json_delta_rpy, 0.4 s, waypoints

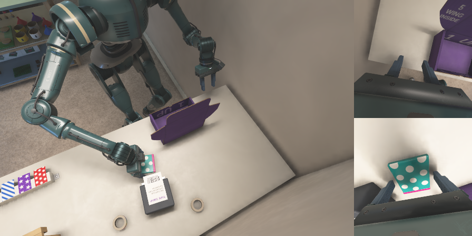R 483 -344 19, 15 21 -97, -79 62 1, 102. L 470 142 138, 38 -14 -91, -33 -94 1, 50. Base. Camera 736 -440 915, -29 38 -88, 74 67 4

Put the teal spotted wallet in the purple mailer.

{"right": {"position": {"x": 0.4, "y": 0.3, "z": -4.0}, "rotation": {"roll": 0.2, "pitch": -0.4, "yaw": 0.0}, "grip": 0.86}, "left": {"position": {"x": 0.0, "y": 0.0, "z": -0.1}}, "base": {"forward": 0.3, "left": 0.5, "turn_left": 0.0}}
